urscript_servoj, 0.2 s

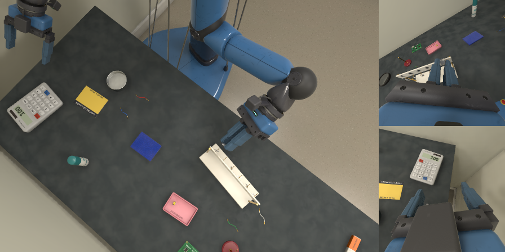R joints -17 -4 123 0 -73 -17, 530 -76 109, 69 21 -69, 48 -85 21, 94. L joints 94 -9 127 63 -106 81, 253 498 143, 86 2 -51, -26 -85 -45, 13. Torso joints 692. Base. Camera 392 502 832, -12 -15 -98, -78 63 0
servoj([-0.2989, -0.0615, 2.1389, 0.0028, -1.2730, -0.3041]) # right
rq_move(0) # right
servoj([1.6348, -0.1537, 2.2103, 1.0991, -1.8496, 1.4207]) # left
rq_move(220) # left
set_torso([0.692])
set_base([0.000, 0.000, 0.0000])

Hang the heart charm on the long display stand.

servoj([-0.2987, -0.0609, 2.1377, 0.0022, -1.2729, -0.3040]) # right
servoj([1.6811, -0.1383, 2.0634, 1.1342, -1.8100, 1.6248]) # left
rq_move(230) # left
set_base([0.000, 0.000, -0.0001])
